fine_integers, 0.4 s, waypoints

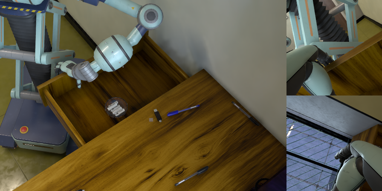R 441 -83 1128, 10 98 17, 99 -8 -14, 96, tips 15 -12 123, 21 106 124, 4 106 125, -13 107 122. L 219 240 744, -3 -19 -98, 58 79 -18, 96, tips 15 12 123, 21 -106 124, 4 -106 125, -13 -107 122. Camera 1054 609 1986, -54 -2 -84, -13 99 5
44075,-8328,112792,-11970,-9387,-12563,9600,1493,-1201,12307,2112,10563,12425,394,10632,12533,-1255,10666,12163,21916,24018,74388,9489,29502,-3068,9600,1501,1241,12287,2147,-10577,12421,394,-10634,12518,-1276,-10673,12174

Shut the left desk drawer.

44075,-8327,112792,-11964,-9392,-12570,9600,1492,-1200,12307,2112,10562,12425,393,10631,12533,-1256,10666,12164,23500,25604,74446,9364,29498,-2730,9600,1503,1254,12331,2140,-10577,12436,403,-10592,12510,-1267,-10609,12176
